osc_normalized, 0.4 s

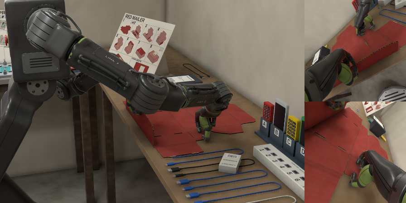R 534 -143 797, 0 0 -100, 8 100 0, 18, tips 17 23 105, 18 69 106, 6 44 74, -10 40 66, -21 39 59. L 350 -23 853, 1 0 -100, -100 -1 -1, 0, tips 18 -40 105, 19 -54 107, 7 -45 64, -10 -43 57, -22 -42 51. Base. Camera -49 -1480 1471, 27 90 -35, 96 -29 -1

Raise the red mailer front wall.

[0.002, 0.001, -0.001, 0.000, 0.000, 0.000, 0.46, -0.003, -0.010, 0.008, -0.005, 0.014, 0.006, 0.000, 0.000, 0.000, 0.000, 0.000, 0.000, 0.000, 0.000, 0.000, 0.003, -0.001, -0.004, 0.000, 0.000, 0.000, 1.00, 0.000, 0.000, 0.000, 0.000, 0.000, 0.000, 0.000, 0.000, 0.000, 0.000, 0.000, 0.000, 0.000, 0.000, 0.000, 0.000, 0.000, 0.000]
